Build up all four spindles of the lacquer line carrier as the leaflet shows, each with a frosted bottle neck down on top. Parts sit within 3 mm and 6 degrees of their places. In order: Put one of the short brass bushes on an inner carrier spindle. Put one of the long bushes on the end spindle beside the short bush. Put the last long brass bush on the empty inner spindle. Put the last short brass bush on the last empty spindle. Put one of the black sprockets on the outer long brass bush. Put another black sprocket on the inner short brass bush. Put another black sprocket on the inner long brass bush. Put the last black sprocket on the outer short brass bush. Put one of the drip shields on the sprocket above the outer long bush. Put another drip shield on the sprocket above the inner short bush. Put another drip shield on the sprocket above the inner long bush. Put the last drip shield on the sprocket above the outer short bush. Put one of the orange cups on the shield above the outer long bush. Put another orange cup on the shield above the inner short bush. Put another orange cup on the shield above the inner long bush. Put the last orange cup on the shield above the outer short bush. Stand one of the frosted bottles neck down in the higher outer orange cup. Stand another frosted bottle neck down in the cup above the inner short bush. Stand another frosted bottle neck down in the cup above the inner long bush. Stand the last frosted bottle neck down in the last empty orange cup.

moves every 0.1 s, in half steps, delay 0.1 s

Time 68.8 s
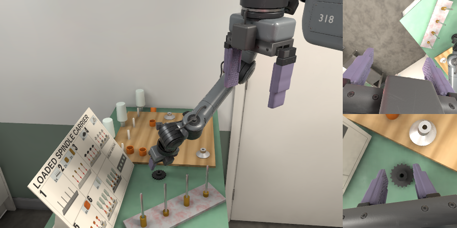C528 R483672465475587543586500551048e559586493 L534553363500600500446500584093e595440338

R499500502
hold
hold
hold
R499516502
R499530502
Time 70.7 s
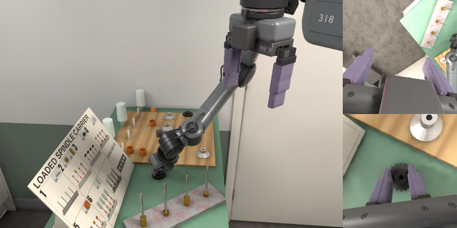C528 R483680465475587543586500551022e558587490 L534553363500600500446500584093e595440338

hold
hold
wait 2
R500476500
R500450496
R496432481
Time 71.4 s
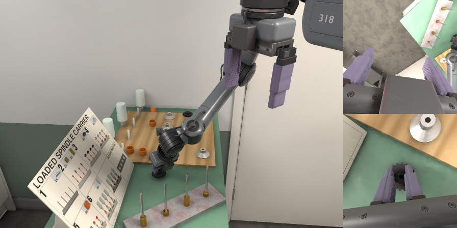C528 R483674465474587542586500551021e558586493 L534553363500600500446500584093e595440338

R494428458
R489436441502490501500
R487450431502482501500
R486454417500480500500
R486452408498480499500
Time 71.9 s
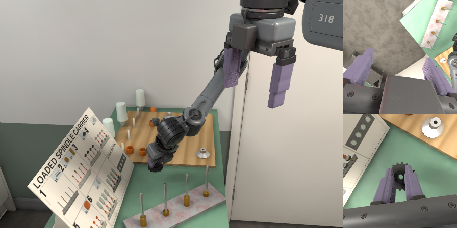C528 R480658448470586540580500560021e549583494 L534553363500600500446500584093e595440338

R486450404500482500500
R485450406500482500500
R484448403500482500500
R487450407498482499500
R486456413498482499500
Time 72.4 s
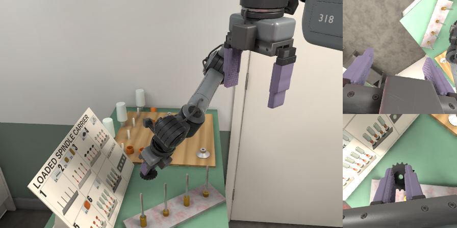C528 R477644422463587534568500574021e538582482 L533553363500600500446500584093e595440338

R486462422500484500500
R490476428500486500500
R491492437500488500500
R494512454500492500500
R495522472500494500500
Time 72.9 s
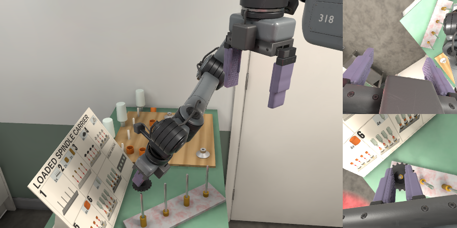C528 R474640403459586529558500581021e533582470 L533553363500600500446500584093e595440338

R499518487
R500506496
hold
hold
hold
R498504504
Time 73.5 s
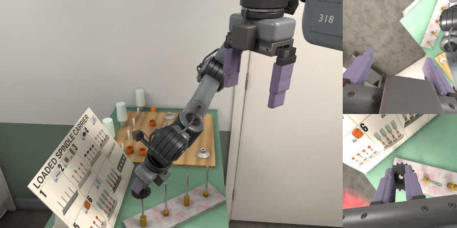C528 R474642402459587529557500582021e533582468 L534553363500600500446500584093e595440338

R498508505
R499510506
R499510502
R500510500
R501510498
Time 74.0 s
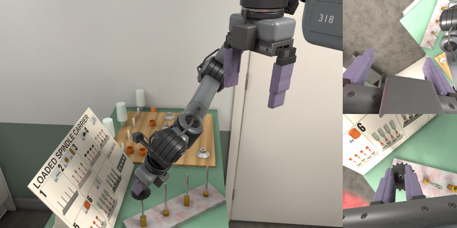C528 R473644403459587529557500582021e533582468 L534553363500600500446500584093e595440338

R500510500
R500510500
R500506500
hold
hold
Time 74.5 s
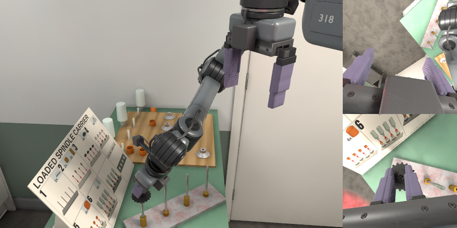C528 R473646403459587529557500582021e534583468 L534553363500600500446500584093e595440338

R500520500
R500542500
R500554500e514508478
R500558500
R502560501
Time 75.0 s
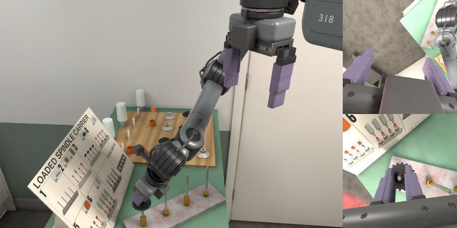C528 R473657403459587529557500582021e536584463 L534553363500600500446500584093e595440338

R500554500
R500542500
R500528500500500500518
R500514500
hold
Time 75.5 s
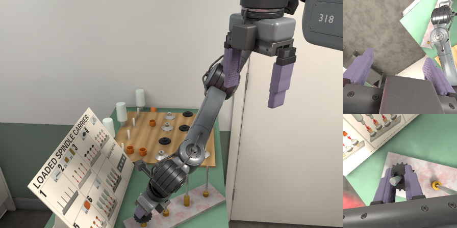C528 R473668403459586529557500582021e538585459 L534553363500600500446500584093e595440338

hold
hold
hold
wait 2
R510478493
R519456487
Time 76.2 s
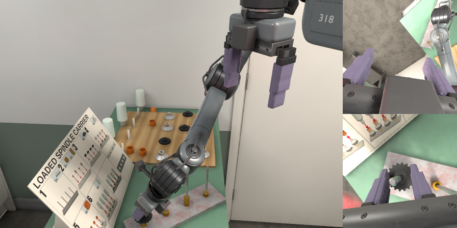C528 R474667403459586529557500582039e538585460 L534553363500600500446500584093e595440338

R520444485
R518438488
R509430500500502500500
R504426515
R502436534500506500500
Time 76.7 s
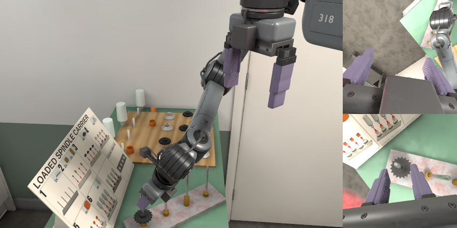C528 R478650401459587529558500582039e534583468 L534553363500600500446500584093e595440338

R502452549501508498500
R505478559501510498500
R506500566500512500503
R507516582500514500500
R508522595502516501500
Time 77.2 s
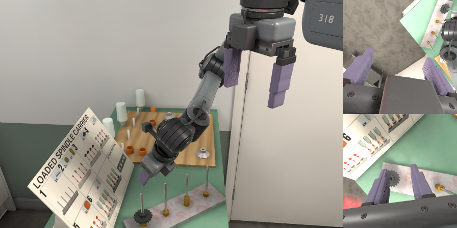C528 R479643419463587532566500575039e537582482 L534553363500600500446500584093e595440338

R509524603502518501500
R508524604500518500500
R510524605500518500500
R510524605500516500500
R508524604500516500500
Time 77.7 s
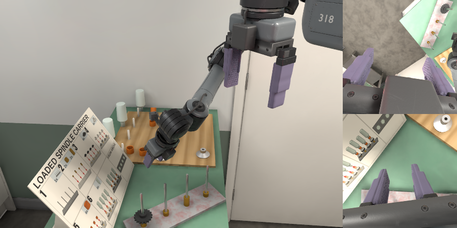C528 R482649445468587538576500564042e549581498 L534553363500600500446500584093e595440338

R510524605502518501503
R510524605502518501500
R508524606500518500500e559504515
R510524605500518500500e561508505
R511524603500518500500
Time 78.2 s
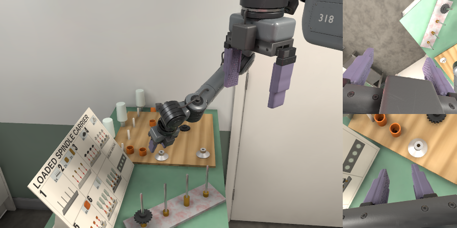C528 R484656477476587543587500549045e565582504 L534553363500600500446500584093e595440338

R510524605502518501500
R510524605502516501500
R509524603500516500500
R509524603500518500503
R509522594502518501500
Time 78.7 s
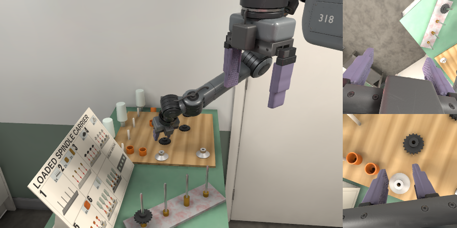C528 R487662503483587546593500536045e577584501 L534553363500600500446500584093e595440338

R508520580502516501500
R507526553
R502532529500502500500
R501522513
hold
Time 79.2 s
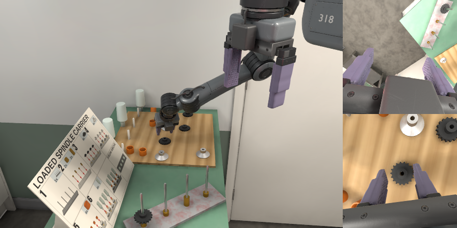C528 R488669519487587548596500527048e577585499 L534553363500600500446500584093e595440338

hold
hold
R499516502e495506487
R500530504
R499534502
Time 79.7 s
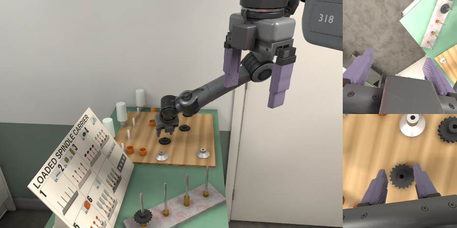C528 R488673520487587548596500527048e576586497 L534553363500600500446500584093e595440338

R499528502
R500516500
hold
hold
R500500500500500500464
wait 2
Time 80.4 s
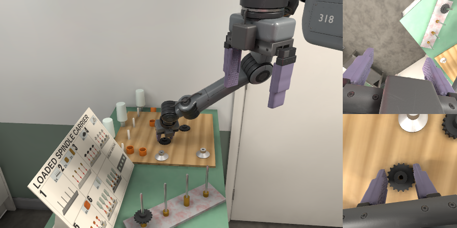C528 R488677520487587548596500527048e575586496 L534553363500600500446500584093e595440338

hold
hold
hold
hold
hold
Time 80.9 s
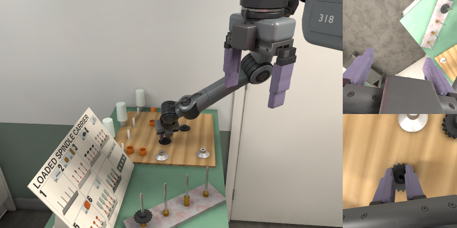C528 R488677520487587548596500527022e575586496 L534553363500600500446500584093e595440338

R501474498
R501448494
R501436474
R501436448
R501450428500494500500
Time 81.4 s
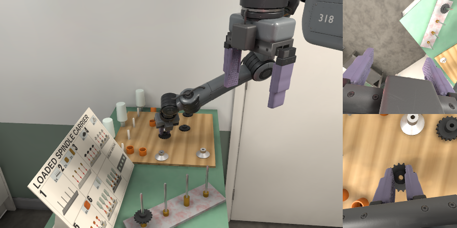C528 R488664514486587548596500527022e579584500 L534553363500600500446500584093e595440338

R499468419500486500500
R500474406500484500500
R500472397500486500500
R500472395500488500500
R501474393498488499500
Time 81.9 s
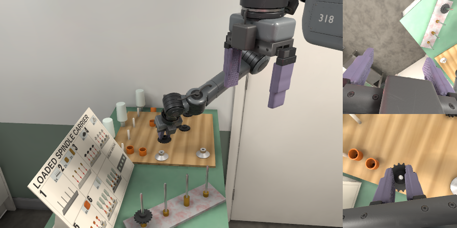C528 R489655488480586546592500539022e571580507 L534553363500600500446500584093e595440338

R501474393499488497500
R501472393501486498500
R500470395500486500500
R500472395498488499500
R500472391498488499500
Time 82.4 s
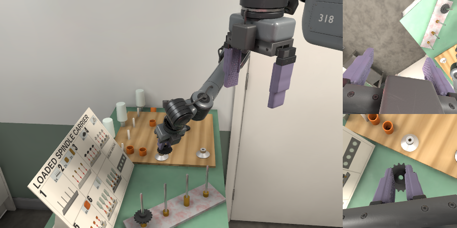C528 R490647456474587543586500551022e553578505 L534553363500600500446500584093e595440338

R500472391500488500500e435504454
R500472395500488500500e440504447
R500472395498488499500e452508441
R503474400498488499500
R503478409500488500500
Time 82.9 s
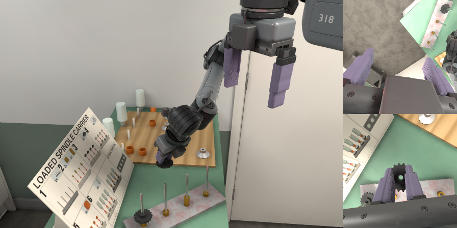C528 R490640430470587540580500560022e538580490 L534553363500600500446500584093e595440338

R501486424500490500500
R501498435498492499500
R501512452498494499500
R500522470500496500500
R500518485
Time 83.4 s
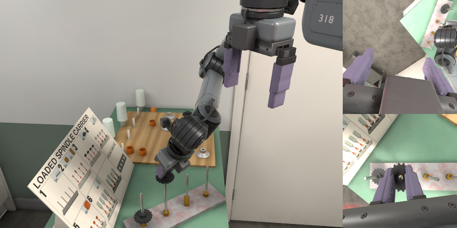C528 R491641414467587538575500566022e535582478 L534553363500600500446500584093e595440338

hold
hold
hold
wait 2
R499504502
R499508502
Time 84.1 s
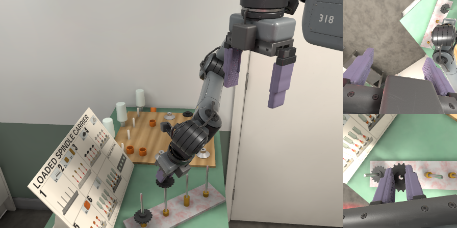C528 R491642414467587538575500566022e536582478 L534553363500600500446500584093e595440338

R499512502
R499512502
R500512500
R500510500
R500510500
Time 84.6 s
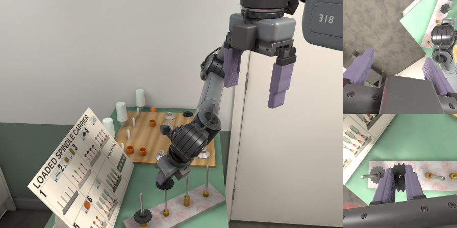C528 R490645414467587538575500566022e536583477 L534553363500600500446500584093e596440338

R500508500
hold
hold
R500502500
R500518500
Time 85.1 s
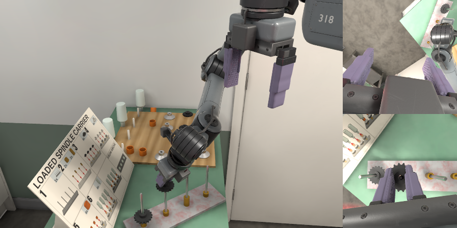C528 R491647414467587538575500566022e537583477 L533553363500600500446500584093e596440338

R500538500
R500550500
R500554500
R500556500
R500558500
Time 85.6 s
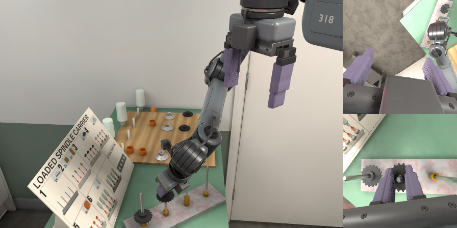C528 R490660414467587538575500566022e540585473 L534553363500600500446500584093e595440338

R500556500
R502550501
R500538500
R500526500500500500517
R500514500
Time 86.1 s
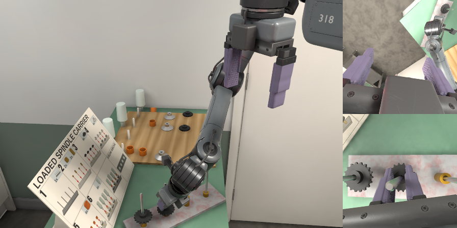C528 R491672414467587538576500566022e543587467 L534553363500600500446500584093e595440338

hold
hold
hold
hold
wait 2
R509480491
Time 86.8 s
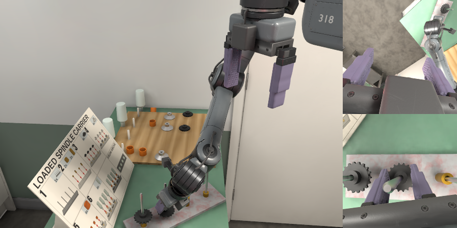C528 R491673414467587538575500566039e543587467 L534553363500600500446500584093e595440338

R514458482
R515442480
R513434486
R508432492
R503432503
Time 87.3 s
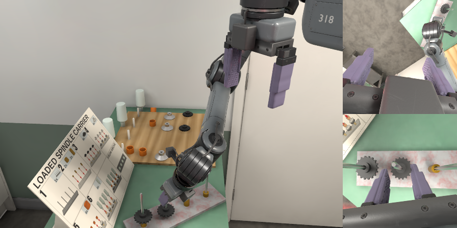C528 R494657410467587537575500566039e539585472 L534553363500600500446500584093e595440338

R501422513500502500500
R503414523500504500500e476480535
R504436537501506498500e482482540
R507468549501506498500
R510494561503508499500
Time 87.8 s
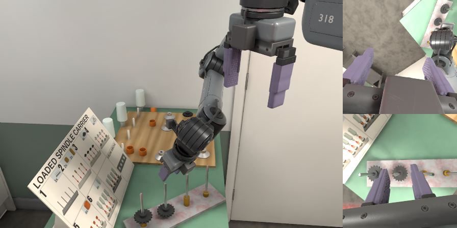C528 R496639420469587539578500563039e536581483 L534553363500600500446500584093e595440338

R508506571502510501503
R508516585500512500500
R512520597500512500500
R514520602500512500500
R515518600500512500500
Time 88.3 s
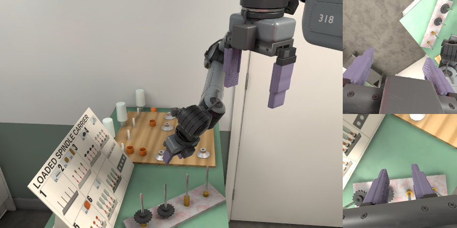C528 R498643442473587541584500554042e544578500 L533553363500600500446500584093e596440338

R515520600502514501500
R512520602502514501500
R512520602500512500500
R515520600500512500500
R515520600502514501500
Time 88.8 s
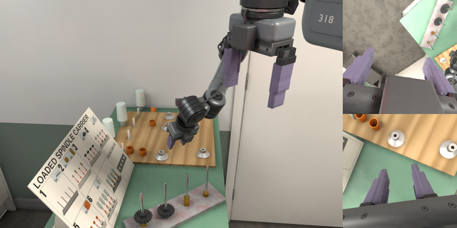C528 R502649473479587545591500542042e561574514 L534553363500600500446500584093e595440338

R513520600502514501503
R513520600500512500500
R515520600500512500500
R515520600502514501500e585514470
R512520602502514501500
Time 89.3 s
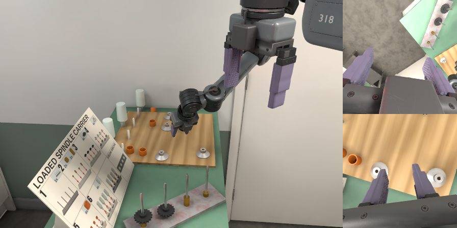C528 R505655501485587547595500530045e585576512 L533553363500600500446500584093e595440338

R511520599502512501500
R513520600499512502500
R513520600499512502500
R514522598500514500503
R512520597500514500500
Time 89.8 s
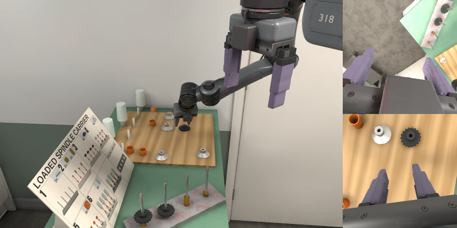C528 R509660527491587549598500519045e598581499 L534553363500600500446500584093e595440338

R513520593500512500500
R512522582500510500500e485514480
R508524567502510501500e480514487
R504530541e479510493
R502534521500502500500e482504496
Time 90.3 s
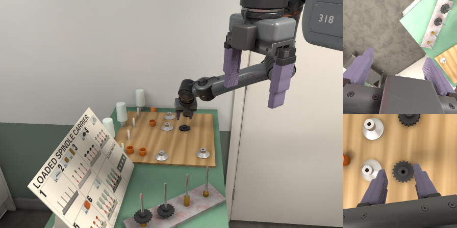C528 R512666547495587550599500510048e594585494 L534553363500600500446500584093e596440338

R501524507
R499508502
hold
hold
hold
R502516501
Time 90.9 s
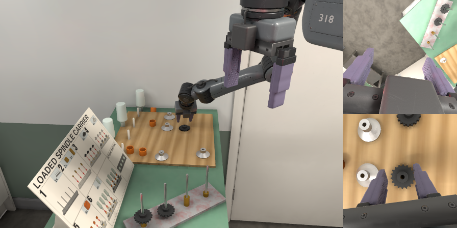C528 R512669548495587550600500510048e592585494 L534553363500600500446500584093e595440338

R503530499
R501534498
R500528500
R500516500
hold
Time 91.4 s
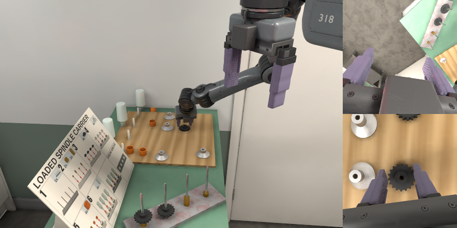C528 R512676548496587550600500510048e589586493 L533553363500600500446500584093e595440338

R501500498
R501500498500500500464
hold
hold
hold
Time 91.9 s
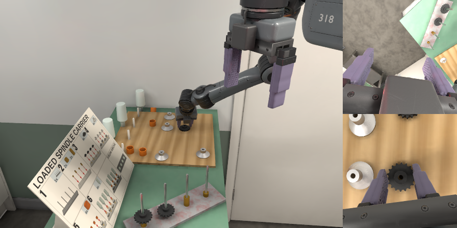C528 R512677548496587550600500510025e589586493 L534553363500600500446500584093e595440338

hold
hold
hold
hold
R500476500
R500450496
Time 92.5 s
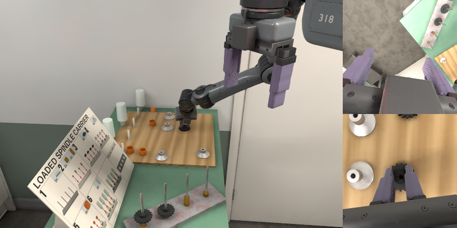C528 R512673548495587550600500510022e590586494 L533553363500600500446500584093e595440338

R501438474
R500438452500498500500
R498456440500490500500
R496474435500482500500e530488507
R494480419500480500500
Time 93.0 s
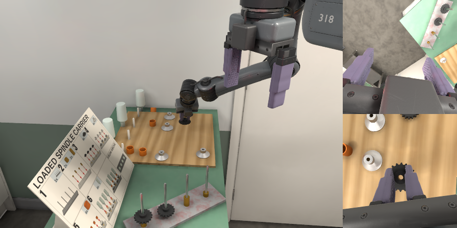C528 R511660533490587549598500519022e600582496 L534553363500600500446500584093e595440338

R495480404500480500500
R494478399500480500500
R495478397500480500500
R493478396500480500500
R493478396498482499500
